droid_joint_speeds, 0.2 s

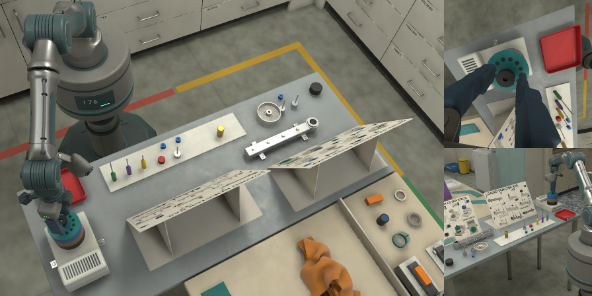R joints 12 45 65 0 70 -80, 701 -141 181, 0 0 -100, -93 37 0, 43. Torso joints 199. Base. Camera 1268 51 1444, -46 22 -86, 28 96 9

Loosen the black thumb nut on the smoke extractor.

[-0.07, 0.07, -0.13, -0.02, 0.06, 2.28, 0.53, 0.000, 0.000, 0.000, 0.00]
